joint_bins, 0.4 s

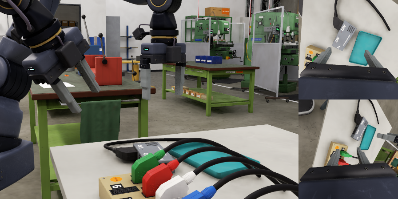R joints -42 29 -2 101 9 35 40, 404 132 1002, 15 54 -83, 9 83 55, 50. L joints 14 16 0 89 -21 71 -25, 442 377 983, 0 0 -100, 30 95 0, 100. Torso joints 459. Camera 845 -349 1105, -51 84 -17, 85 52 0

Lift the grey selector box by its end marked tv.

184 144 203 166 173 32 82 116 122 138 135 137 122 115 116 232 128
